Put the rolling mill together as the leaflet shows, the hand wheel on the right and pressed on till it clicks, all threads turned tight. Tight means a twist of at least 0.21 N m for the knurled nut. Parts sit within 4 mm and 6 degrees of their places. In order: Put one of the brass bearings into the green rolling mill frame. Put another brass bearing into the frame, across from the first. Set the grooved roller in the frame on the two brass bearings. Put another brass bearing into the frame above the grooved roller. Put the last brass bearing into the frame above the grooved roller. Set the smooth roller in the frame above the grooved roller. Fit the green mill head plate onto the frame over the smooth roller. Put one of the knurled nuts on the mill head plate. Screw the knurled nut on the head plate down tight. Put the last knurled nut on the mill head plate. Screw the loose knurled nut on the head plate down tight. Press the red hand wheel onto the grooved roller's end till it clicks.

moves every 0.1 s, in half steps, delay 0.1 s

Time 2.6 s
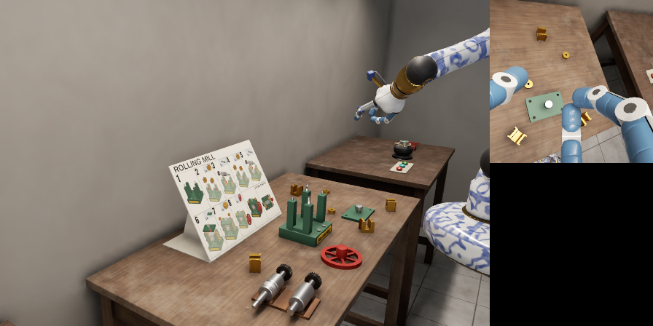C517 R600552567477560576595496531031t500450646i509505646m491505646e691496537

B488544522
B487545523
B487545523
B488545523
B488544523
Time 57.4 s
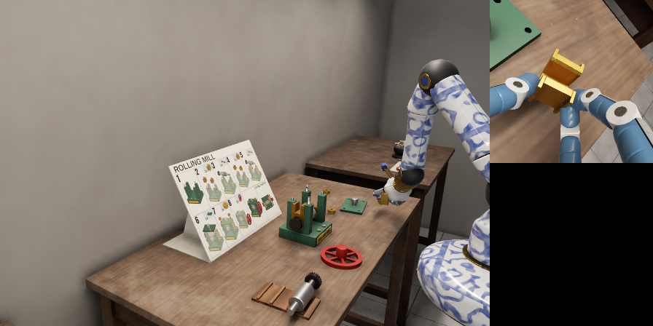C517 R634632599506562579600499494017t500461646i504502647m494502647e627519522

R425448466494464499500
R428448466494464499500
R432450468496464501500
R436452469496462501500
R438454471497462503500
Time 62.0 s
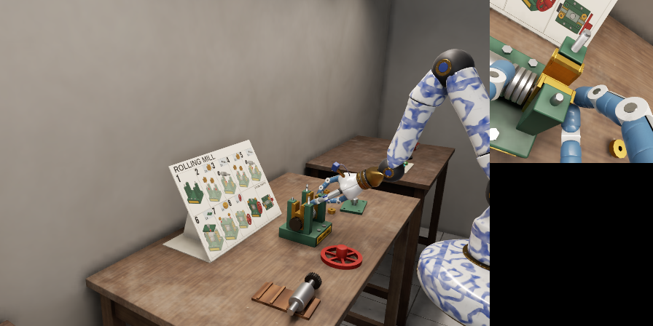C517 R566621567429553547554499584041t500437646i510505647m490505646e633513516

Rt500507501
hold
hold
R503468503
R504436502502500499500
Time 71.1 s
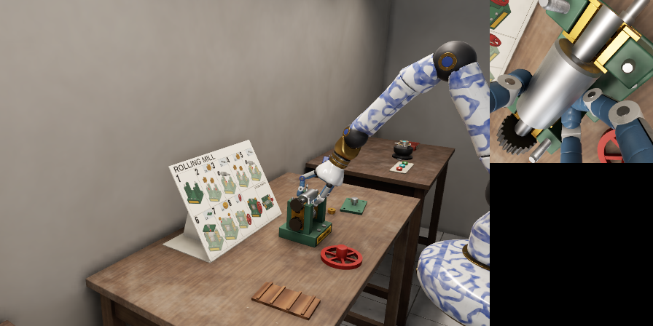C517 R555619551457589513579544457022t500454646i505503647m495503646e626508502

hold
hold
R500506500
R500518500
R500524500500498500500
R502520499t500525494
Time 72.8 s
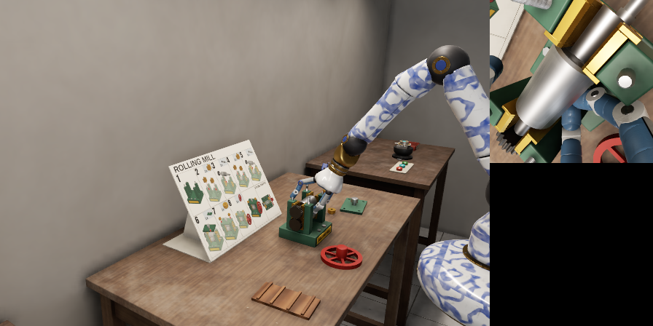C517 R555625551457589512579544458041t500431645i507505647m492504647e624510506

Ri500497499
Rt500504500i500496498
Rt500502500
hold
Ri499497499
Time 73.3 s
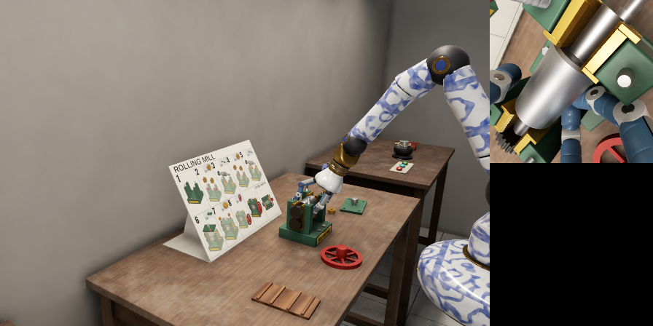C517 R555625551457589512579544458033t500444646i507504646m492504647e624510506

Ri499497500
R502494499i498497500
R511468494i498498500
R519440492502498499500i498498500
R529418507507486502500i497497499
R535414531514472504500i499499499m501500500
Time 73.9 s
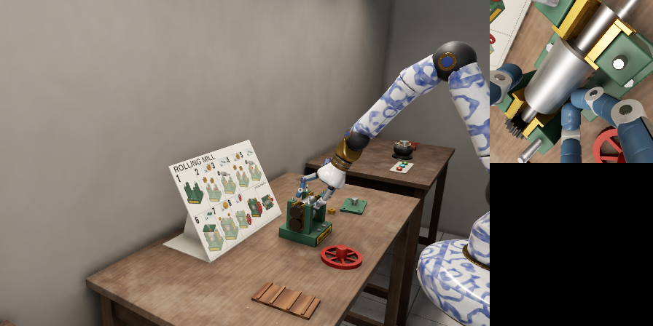C517 R557619550457589513579544458032t500444646i507503647m492504647e627507501

R547426557522460505500i500501499
R555444574526452507500
R561470584530446509500
R564492590535444508500i500501500
R564512590540442508500
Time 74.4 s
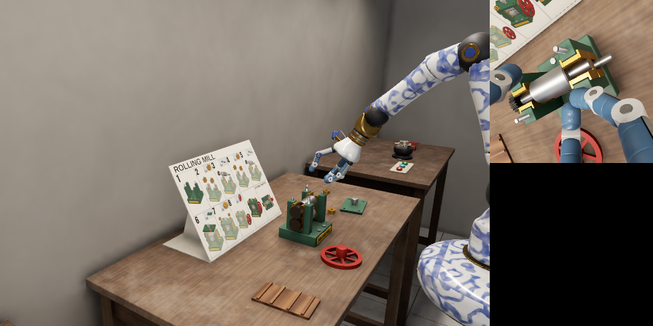C517 R570602565448584513585553500032t500444646i507503647m492504647e641503502

R564524587542442510500e552530576
R563532586546442512500e562540581
R561538587549442512500e564550582
R558542584550446511500e566560580
R560544583550448508500e569566575
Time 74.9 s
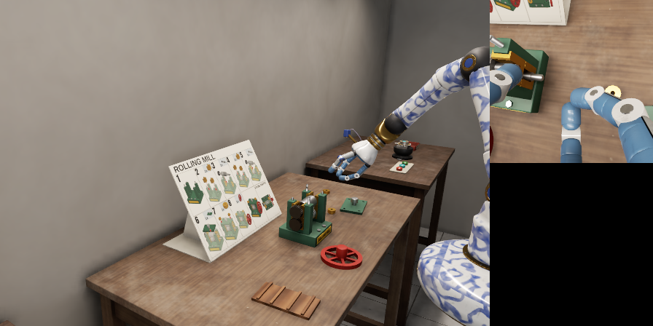C517 R586609588435575512564546561032t500444646i507504647m492504647e654512522

R561544584550452508500e567574569
R560542583549458509500
R558544584544462510500
R557544580540468508500
R544544560529478504500
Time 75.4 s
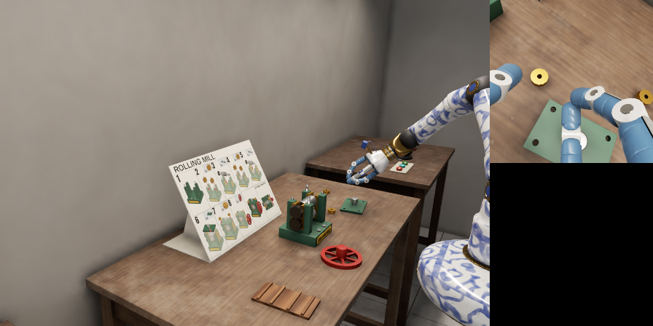C517 R602620610424564512527514595032t500444646i507504647m492504647e671533540

R528540537518488503500
R512524518510496502500
R504508507
R500500500502500499500
hold
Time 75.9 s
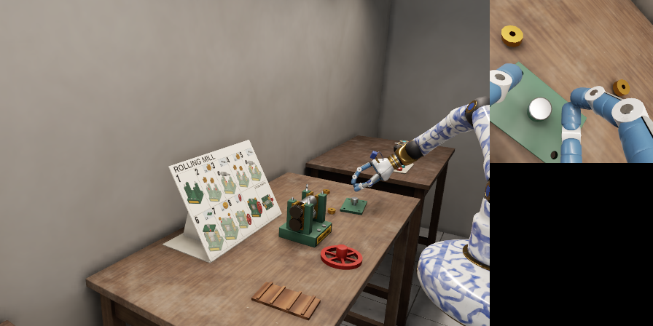C517 R609628620421560513516500599032t500444646i507504647m492504647e676546546

R500502500
R501520504499500498500
R502540509
R502552509499500498500
R502552506
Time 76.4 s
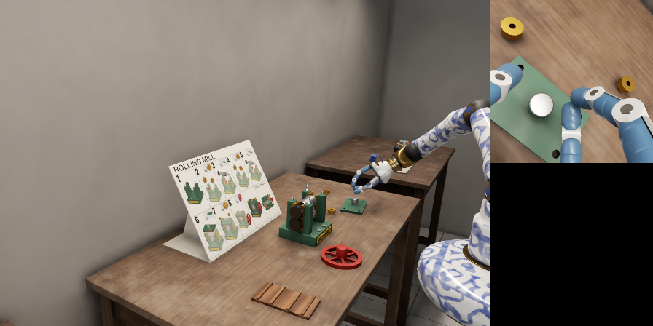C517 R609632621422561512515500599032t500444646i507504647m492504647e675549548

R503544500
R502532496
R500516497
R499504498
R499500498499502498500
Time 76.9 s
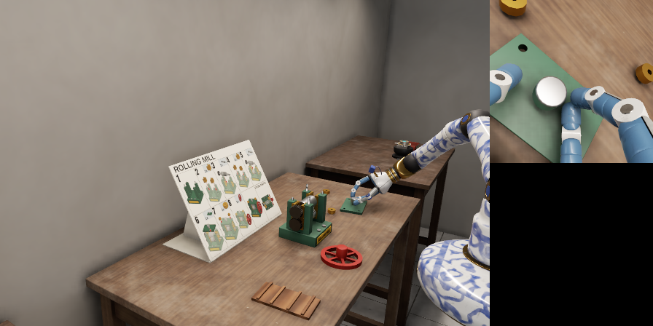C517 R609642621422561512515500599032t500444646i507504647m492504647e675556550

hold
hold
R501500502t500504501i497499500m503498500
R500502500t500506501i496498500m504498500
R500502497
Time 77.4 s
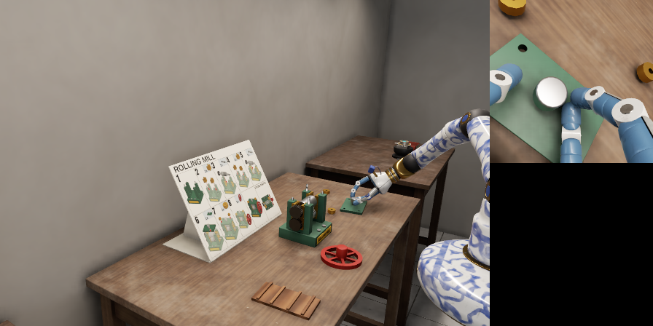C517 R609642621422562512516500599032t500445646i507504647m493504647e675555550

R499502496t500505500
R499500496t500505500
R499498496
R500498497t500505500
Rt500505500
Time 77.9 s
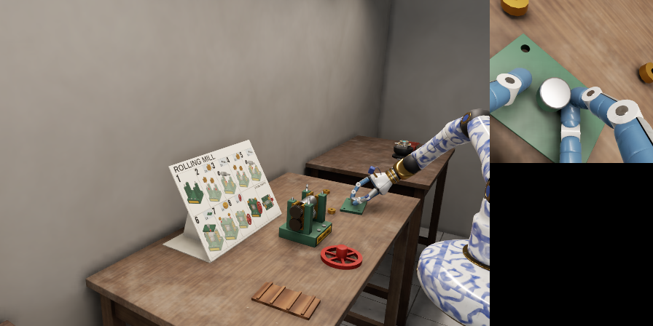C517 R609643620422562512516500599025t500453647i506502648m493503648e675555550

Rt500505499
Rt500506499
Rt500505500
Rt500504500
Rt500504500
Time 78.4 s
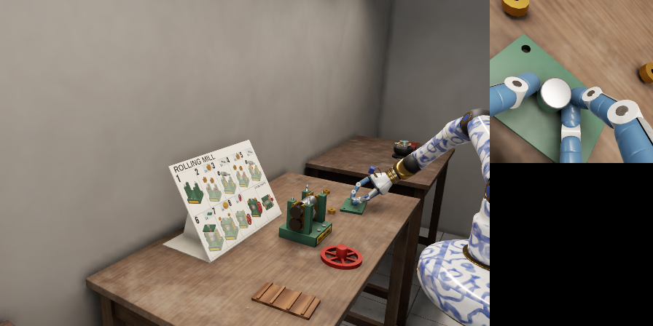C517 R609643620422562512516500599020t500461646i506503648m493503648e675555550

Rt500505499i491496495m509495495
Rt500515496i479489485m521488485
Rt500524491i470483474m531483474
Rt500526490i468482471m533482470
Rt500526490i467483471
R502496499
R501476492
R500454482i468483471
R499430457
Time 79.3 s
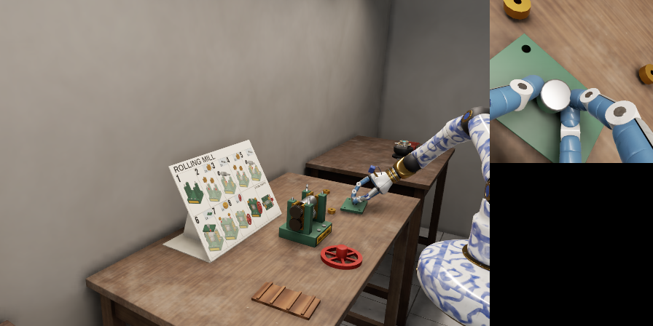C517 R609641619423562513516500599014t500465646i504501647m494502647e676553549

R495416431500502500500
R488412419500504500500
R480416416498504501500
R470424416
R462426415498502501500
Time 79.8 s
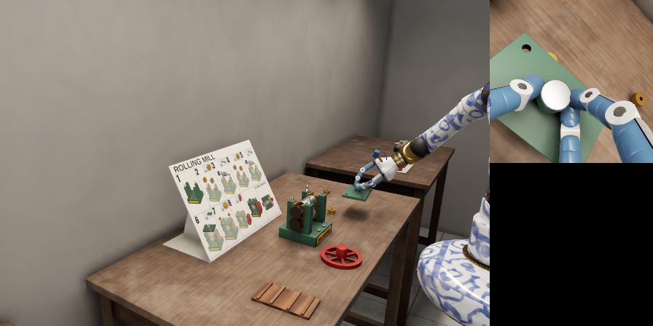C517 R606620601423562516520499598014t500465646i504501647m494502647e679531536

R455430413498504501500
R450434414498504501500
R444438416497504503500
R440442417497504503500
R436448418498504501500e476458442
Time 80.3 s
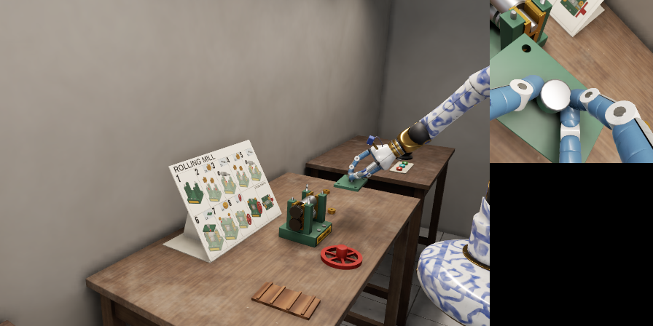C517 R592604578424562520525500597014t500465646i504501647m494502647e675512518

R433450421498504501500e474462443
R429454423500504503500e464466444
R424460423500504503500e460474448
R415470428498504501500e462484466
R410480437498504501500e461494490
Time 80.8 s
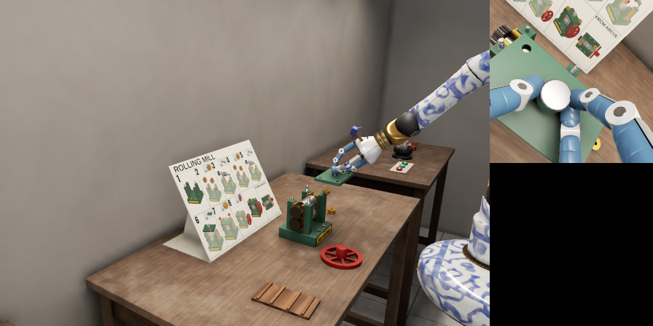C517 R573593558425561523529499596014t500465646i504501647m494502647e667502502

R403498451e445502512
R404518465500502503500e423508519
R426534483
R456540497500502500500
R483526504
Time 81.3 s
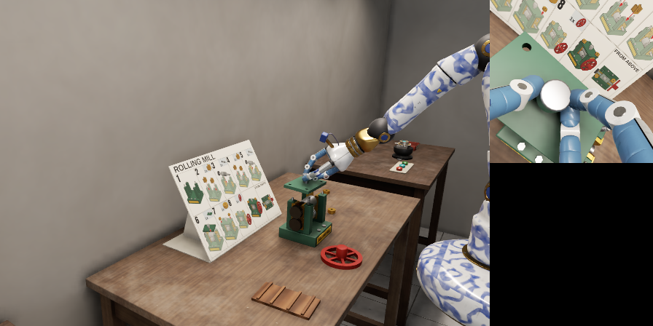C517 R550597549425561525531500595014t500465646i504501647m494502647e651503504

hold
R501496502
hold
R503496503
R514500520500500500500
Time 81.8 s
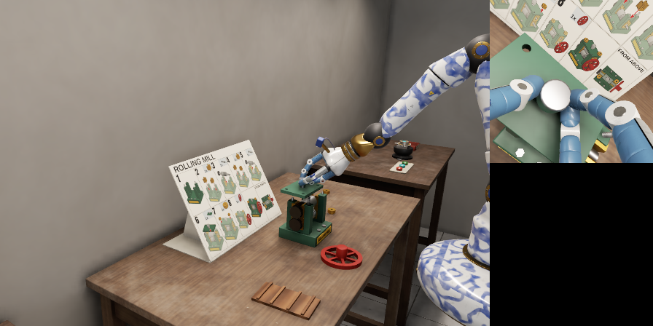C517 R548599549425561525532500595014t500465646i504501647m494502647e646504506

R526504541500500497500
R529506548502500496500
R525506539
R514510520
R508514506
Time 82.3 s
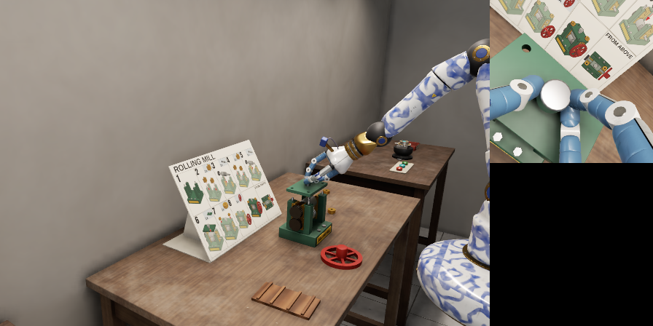C517 R554602559427563526532498595014t500465646i504501647m495502647e651506512

R502510499
hold
hold
hold
R503506497499500498500
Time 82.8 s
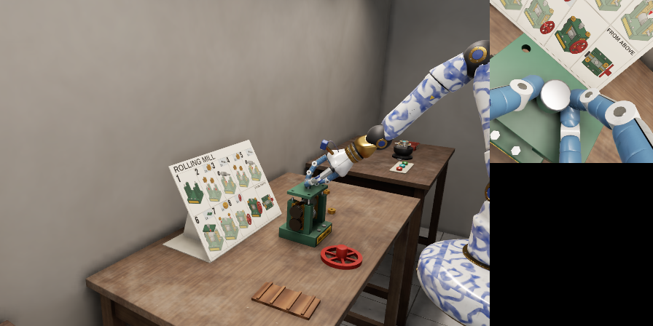C517 R554604559427563526532498595014t500465646i504501647m494502647e650507513

R503516497
R503520497
R503518497499500498500
R503510497
hold
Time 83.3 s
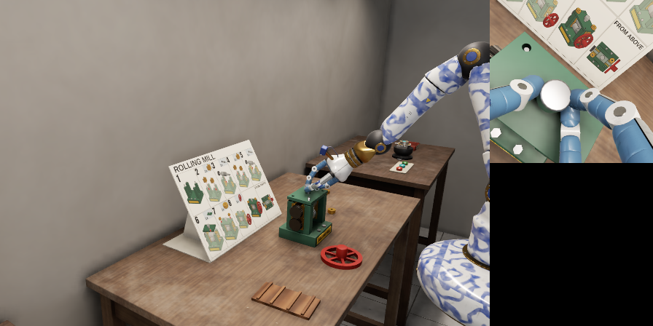C517 R555609559428564525531498595014t500465646i504501647m495502647e647508514

R502496499
hold
R502500499t500504498i483491487m518491486
Rt500482499i506505500m494505500
Rt500481499
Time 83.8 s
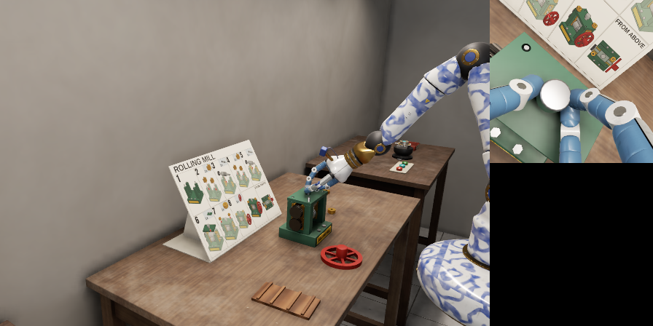C517 R555609559428564526531498595016t500463646i504501647m494502647e646508514

Rt500479499i506505500m495505500
Rt500495500i505503500
Rt500505501i503502500
R500500500t500509502
Rt500507501
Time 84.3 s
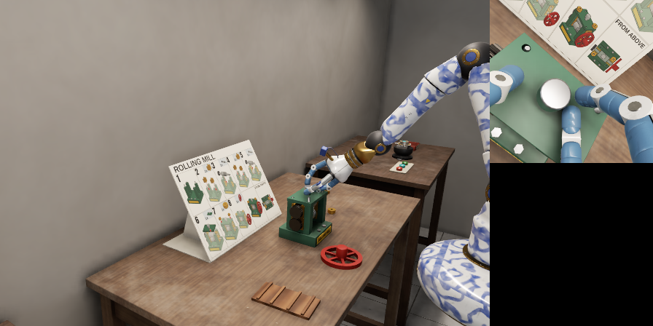C517 R555609559427564525531498595036t500448646i511506646m489506647e647508514

hold
hold
hold
R502468499e526492491
R507436499503500500500e552484481
R529418507508504501500e558474457
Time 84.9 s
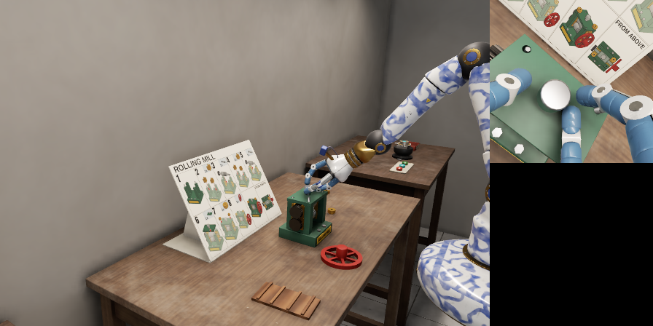C517 R555607559428564525531498595033t500453646i512507646m489507647e648508514

R548420518513510503500e554470440
R559432534509514505500e555478450
R562446553504516507500e562496481
R558466574495518509500e593528538
R557478588489520512500e634576594
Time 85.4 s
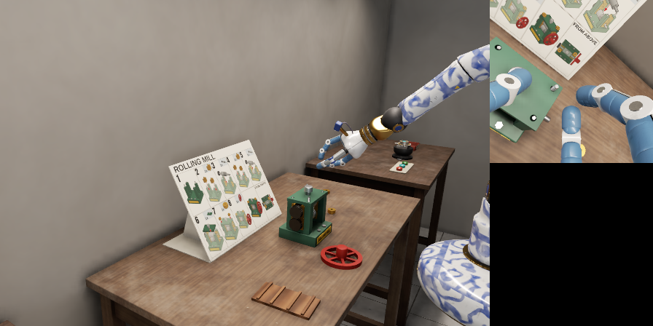C517 R567588566429560537541492591033t500453646i512507646m489507647e664502503

R554488598483520514500e642614614
R550498599479520512500e610622599
R543510597476516509500e570614579
R539518598478516508500e539600564
R536526597478514502500e514584555
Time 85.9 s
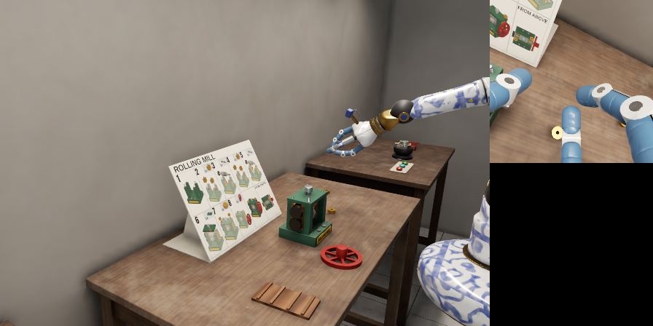C517 R580586590430560539556511582033t500453646i512507646m489507647e694529528

R532530596480514498500
R528538594479514494500
R525544593481516490500
R518548591485518484500
R514552589489518480500
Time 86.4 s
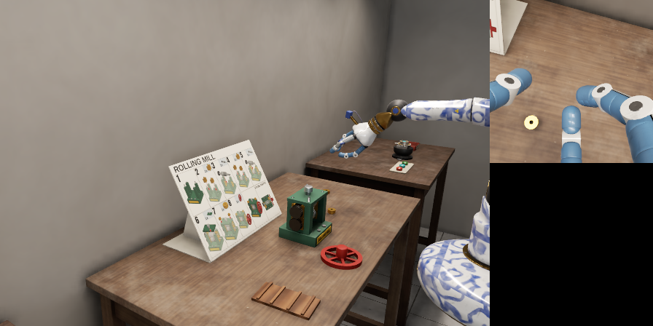C517 R589595616436569535566525571033t500453646i512507646m489507647e691548542

R508560586491518476500
R506564583493520475500
R502568578497522474500
R497572575503522475500
R493574570505522475500
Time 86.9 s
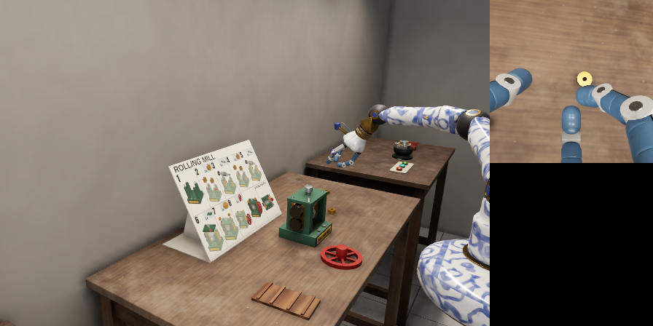C517 R593613638457583535580518557033t500453646i512507646m489507647e670557552

R491576564508520478500
R491566549510516484500
R494550531510510490500
R497524515
R497504505503502497500
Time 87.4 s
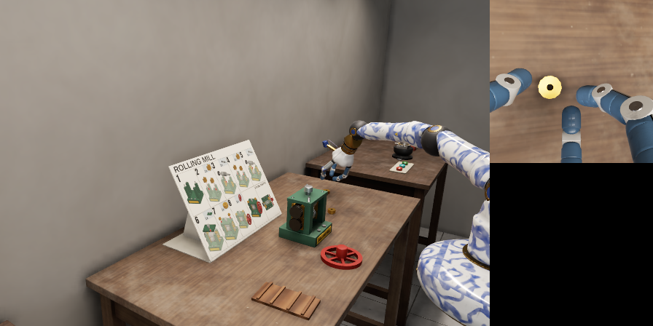C517 R592631652476587543589502545033t500453646i512507646m489507647e648570555

hold
R498498501
hold
R498502501
R500518500502500499500
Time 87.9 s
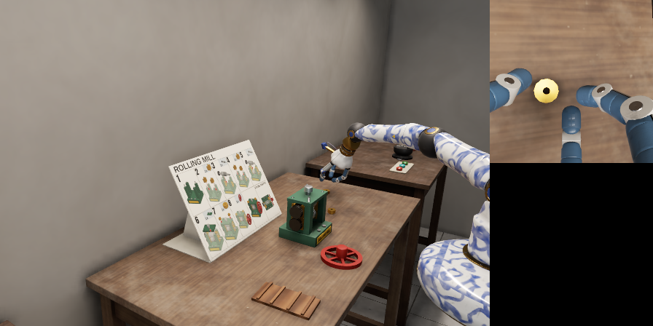C517 R592632653477587544589501545033t500453646i512507646m489507647e647570555

R503538500
R504548502502500499500
R503548500
R500540500
R500530500
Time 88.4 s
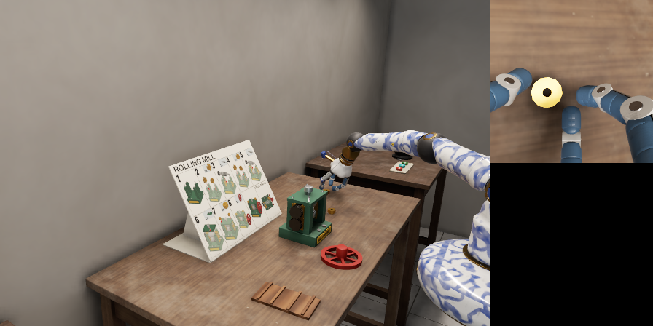C517 R592643653478586545589500545033t500453646i512507646m489507647e647575555

hold
R502504499
hold
hold
R499502498t500503500i498499500m503498500
R500504497t500505500i496498500m505497500
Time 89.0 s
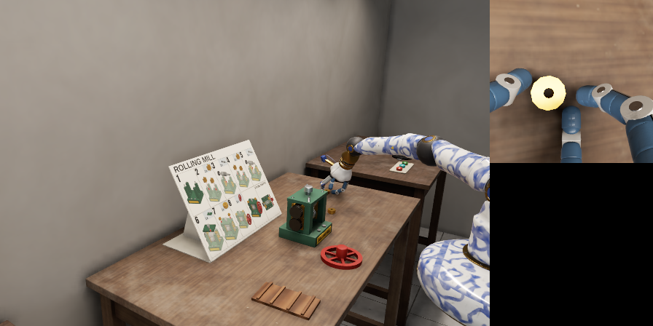C517 R592646653478586545589500545033t500453646i512507646m489507647e647577555

hold
Rt500505500i496497500m504497500
Rt500505500i496497500m504498500
Rt500505500i496497500
Rt500505500i495498500
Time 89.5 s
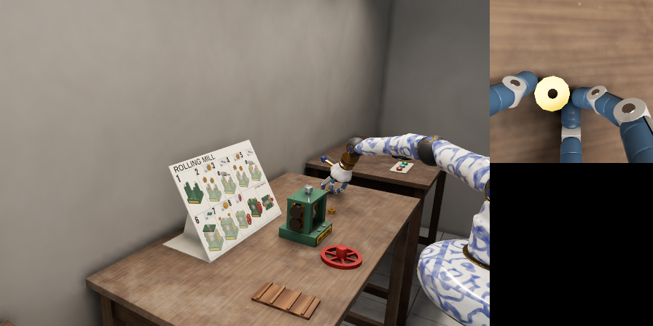C517 R592646652478586545589500545022t500459647i508504647m494503647e647577555

Rt500501500i497499499m503499499
Rt500504499i492496495m508496495
Rt500508498i487494491m512493492
Rt500511497i485492490m515492490
hold
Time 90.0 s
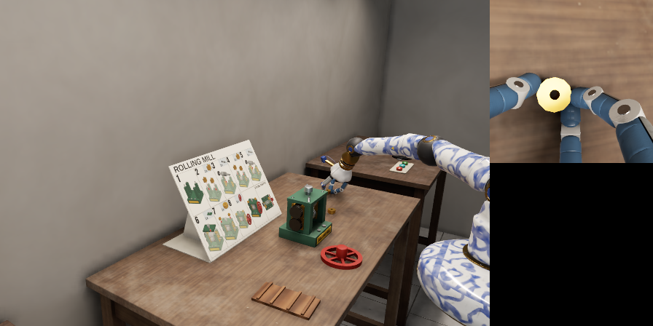C517 R592646652478586545589500545018t500462647i507502647m495502647e647577555

Rt500509498i488494493m513494493
Rt500508498
hold
hold
hold
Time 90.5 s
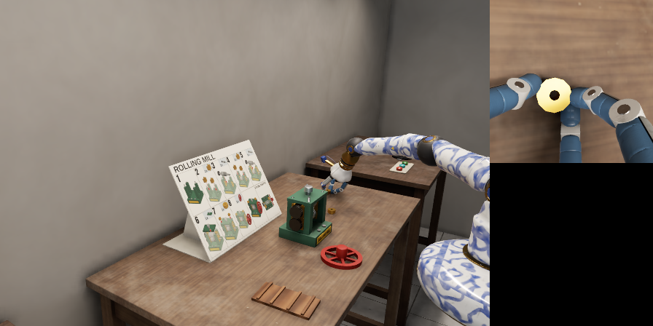C517 R592646652478586545589500545017t500462646i507502647m495502647e647577555

R498478494503498500500
R495452484506494498500
R488430463513488497500t500509498i486494492m513493492
R479420442520482496500t500510498i486494491m514493491
R475422425526480500500t500511497i484493490m515492490
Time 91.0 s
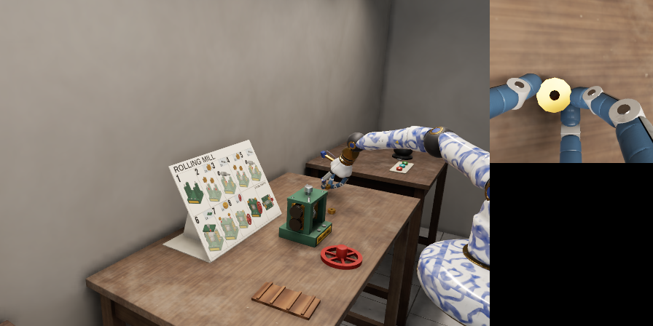C517 R591638649477584549587496549017t500462646i507502647m495502647e653567555

R472428415527478504500t500512497i483492489m517491489
R472438409522478511500
R470444406517478517500e541422459
R469450402512476521500m514491490e553450467
R467456400506474523500m515491489e565476475
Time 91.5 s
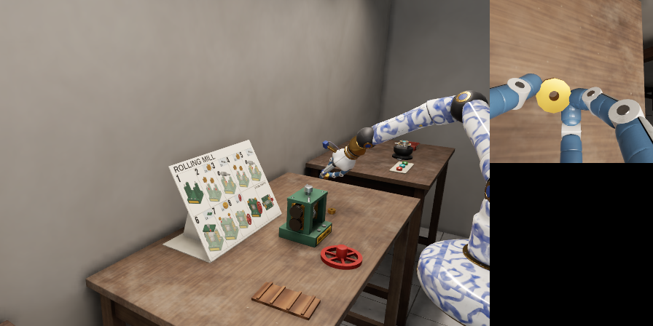C517 R583619627462570561578488562015t500463646i506502647m497502647e665540545

R466458401499472524500
R464460403494470521500
R463462401490468513500
R462468400487468506500
R461474402484468500500
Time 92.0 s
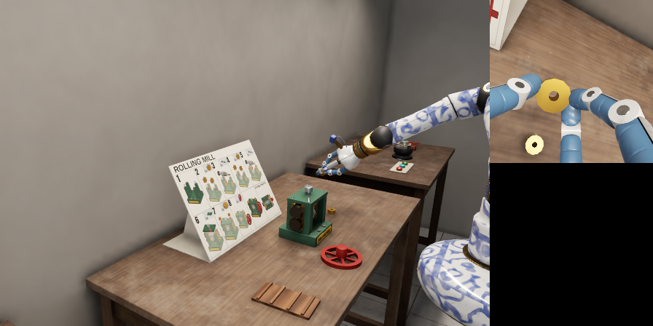C517 R573608601437561548561501579015t500462646i505502646m497501647e677532538

R461472408485472494500m516492489e359380391
R460464406489474486500e372408388
R463470398490474475500e398438397
R462474397492476471500e421456407
R459480396496478470500
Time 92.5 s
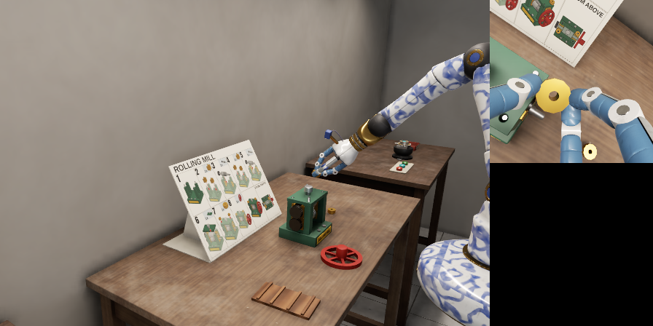C517 R563601575434571523540507592015t500462646i505502646m497502647e649507513

R459486396499480470500
R459494396500482472500
R466508417501486479500
R476524445500492487500
R488522473499496493500
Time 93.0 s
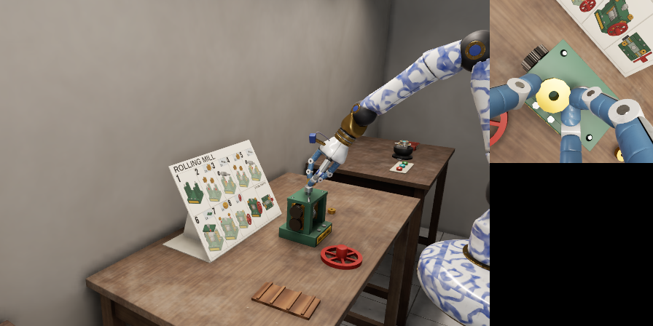C517 R554600548450586512525501597015t500462646i505502646m497501646e637502496

hold
hold
hold
R499500498
hold
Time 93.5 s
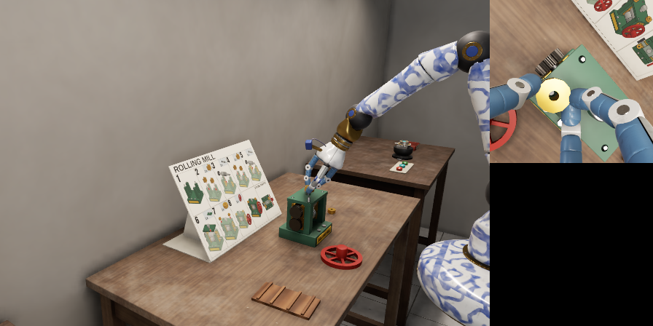C517 R552603545452587511523500597015t500462646i506502646m497501647e635502496

R500502500497500497500
R500508503495500491500
R498516504494500487500
R498520501
R501522502
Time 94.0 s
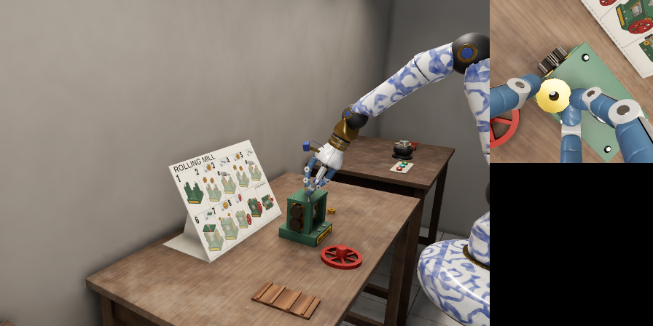C517 R552605545457590509523502597015t500462646i506502646m497502646e632504497

R500518500
R500514500
R500508500
hold
hold
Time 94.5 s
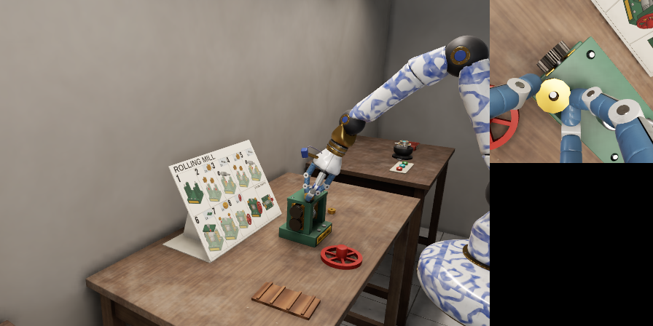C517 R552609545458590509523502597015t500463646i505502646m497502646e631505499

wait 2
Rt500490500i503503500m497502500
Rt500489501
Rt500487501m497502500
Rt500490500i503503500m497502500
Rt500497499i503503500m497502500
Rt500501499i503502500m497502500
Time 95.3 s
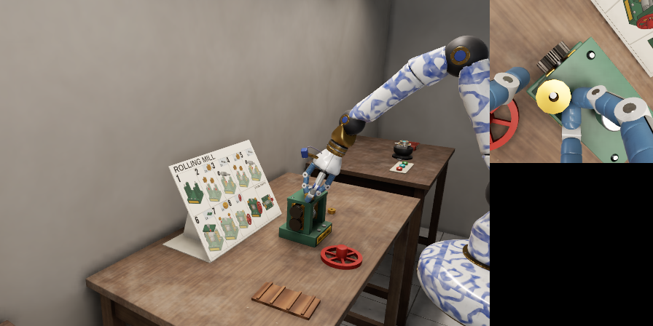C517 R552609545458590509523502597029t500450647i509505646m493504647e631505499

Rt500503500m497502500
Rm497502500
hold
hold
R500478500500500497500t500505500i511506500m488507500
R500460500499500493500t500511500
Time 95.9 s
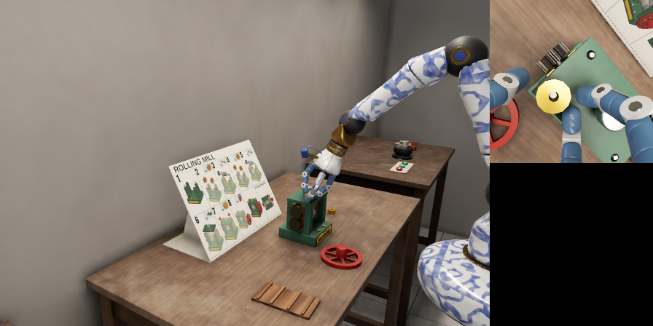C517 R552609545458591508524502597034t500451647i512507646m489507646e631505499

R497462497499500483500t500512500
R496478498498500473500t500512500
R495488497497500468500t500512500
R495494494496502467500t500501500i499500500m501499500
R494498489499502467500t500503499i494497498m507496498
